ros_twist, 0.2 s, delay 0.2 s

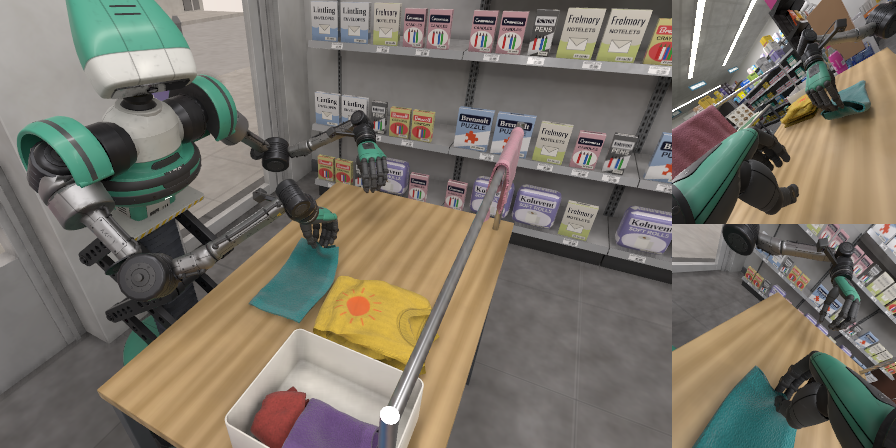R 491 91 66, 1 3 -100, -4 100 3, 0, tips 15 41 122, 21 56 125, 4 56 125, -12 52 122, -27 54 110. L 527 335 118, 24 -34 -91, -52 74 -42, 33, tips 15 -23 125, 21 -71 125, 4 -71 125, -13 -72 122, -28 -73 110. Base. Camera 931 -619 666, -39 74 -55, 89 46 -2

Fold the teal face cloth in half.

right_twist: {linear: {x: 0.003, y: -0.057, z: 0.042}, angular: {x: 0.25, y: 0.00, z: 0.00}}
right_gripper: {position: 0.000}
right_thumb: {thumb_x: 0.000, thumb_y: 0.000, thumb_z: 0.000}
right_index: {index_x: 0.000, index_y: 0.000, index_z: 0.000}
right_middle: {middle_x: 0.000, middle_y: -0.007, middle_z: -0.003}
right_ring: {ring_x: 0.000, ring_y: 0.000, ring_z: 0.000}
right_little: {little_x: 0.000, little_y: 0.000, little_z: 0.000}
left_twist: {linear: {x: 0.000, y: 0.000, z: 0.000}, angular: {x: 0.00, y: 0.00, z: 0.00}}
left_gripper: {position: 0.033}
left_thumb: {thumb_x: 0.000, thumb_y: 0.000, thumb_z: 0.000}
left_index: {index_x: 0.000, index_y: 0.000, index_z: 0.000}
left_middle: {middle_x: 0.000, middle_y: 0.000, middle_z: 0.000}
left_ring: {ring_x: 0.000, ring_y: 0.000, ring_z: 0.000}
left_little: {little_x: 0.000, little_y: 0.000, little_z: 0.000}
cmd_vel: {linear: {x: 0.000, y: 0.000}, angular: {z: 0.00}}
